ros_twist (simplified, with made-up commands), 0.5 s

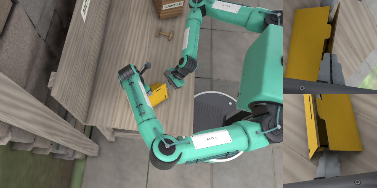R 481 74 32, 38 45 -81, 77 -64 1, 0. L 546 154 119, -48 -5 -88, -72 59 36, 1. Base. Camera 491 543 1154, 8 -34 -94, -96 -29 2

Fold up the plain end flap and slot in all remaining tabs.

right_twist: {linear: {x: 0.000, y: 0.000, z: 0.000}, angular: {x: 0.00, y: 0.00, z: 0.00}}
right_gripper: {position: 0.000}
left_twist: {linear: {x: 0.023, y: -0.018, z: -0.014}, angular: {x: 0.15, y: 0.21, z: 0.00}}
left_gripper: {position: 0.000}
cmd_vel: {linear: {x: 0.000, y: 0.000}, angular: {z: 0.000}}
